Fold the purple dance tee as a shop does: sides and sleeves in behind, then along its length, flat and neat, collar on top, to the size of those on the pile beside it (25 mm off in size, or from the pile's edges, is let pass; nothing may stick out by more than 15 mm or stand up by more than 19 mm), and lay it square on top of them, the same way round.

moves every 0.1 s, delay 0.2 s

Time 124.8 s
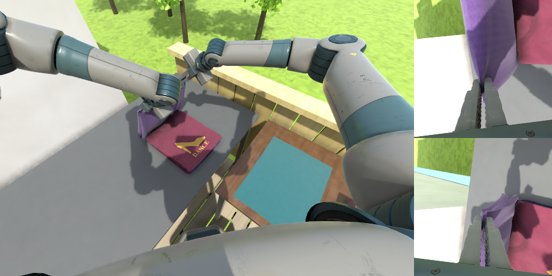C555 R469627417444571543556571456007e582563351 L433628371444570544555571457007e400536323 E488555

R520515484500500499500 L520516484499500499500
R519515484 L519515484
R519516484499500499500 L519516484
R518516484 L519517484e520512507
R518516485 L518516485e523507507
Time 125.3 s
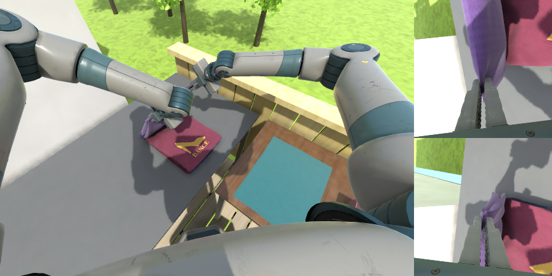C555 R479635410445572543556570456007e591567348 L442635363445571543556570456007e407542326 E488555

R518516485 L518516485e521506506
R518517485 L518517485e521510506
R518517485 L517518485499500499500
R517517485499500499500 L517517486
R516519485 L516519486
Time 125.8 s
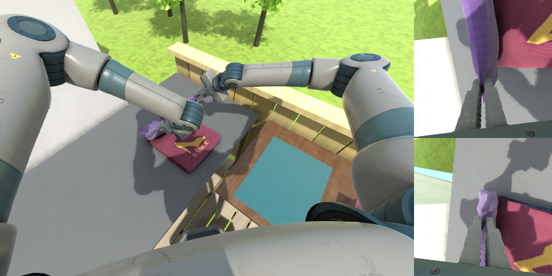C555 R486643404445572543556570456007e598572344 L450644358445572542557570456007e416547329 E488555

R516518486 L516519486
R515518486 L516519486
R516518487 L515519487
R515519487 L515519487
R515519487 L514519488500500499500
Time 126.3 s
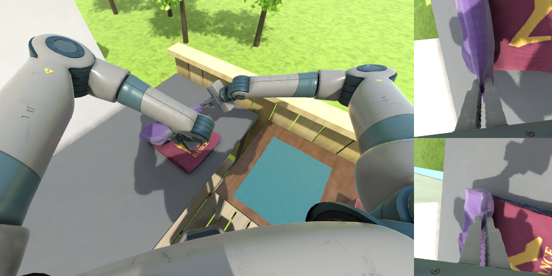C555 R493651399446573542557569455007e604577339 L456652353445572542557569455007e423556330 E488555

R514519488 L514519488
R513518488500500499500 L513518488
R513518488 L513518488e516517500
R512518489 L513518488e517515500
R512518489 L512518489
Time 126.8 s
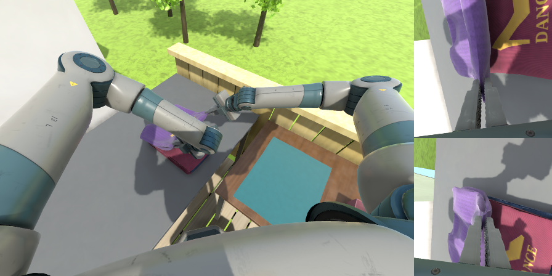C555 R499659394446573542558568455007e609581335 L463660348446573542558569456007e429564330 E488555

R511517489 L512518489
R511516490 L511517490e508523497
R511517490 L510517490
R510516491 L510517491
R509517491 L509516491
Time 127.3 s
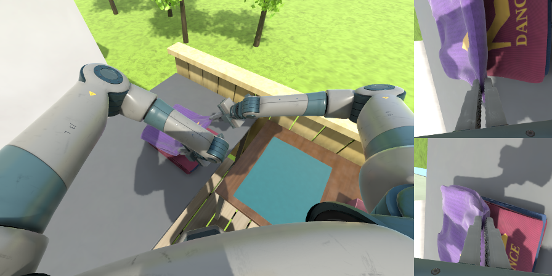C555 R504666390446573542558568455007e613585331 L468667344446573542558569456007e435572329 E488555

R509515492 L509516492
R509515492 L508515492
R508514492 L508514493
R507514492 L507513493
R506512493 L506513493
